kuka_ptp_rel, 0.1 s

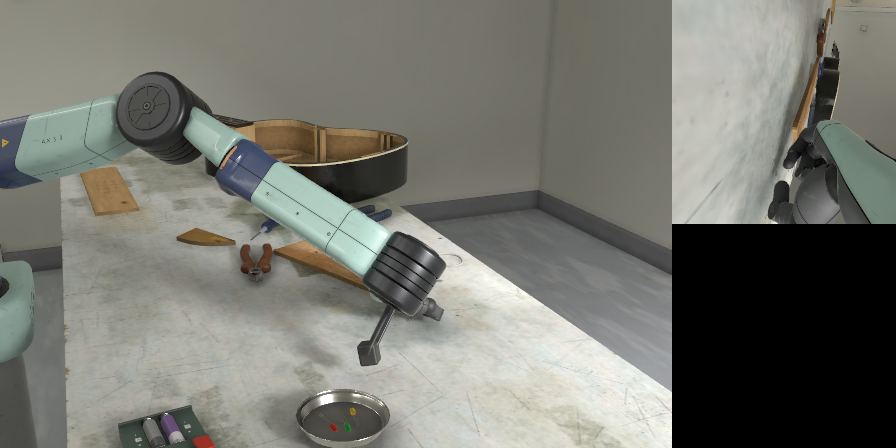R joints -60 77 -31 41 -93 -100 -8, 316 649 9, -29 76 -59, -94 -35 0, 6, tips 17 32 106, 18 63 107, 6 43 74, -10 40 66, -21 39 59. Camera 1204 205 473, -89 31 -32, 33 94 -1

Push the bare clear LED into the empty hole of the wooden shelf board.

PTP_REL {A1 0.04, A2 0.21, A3 0.01, A4 -0.23, A5 -0.05, A6 -0.08, A7 -0.09}
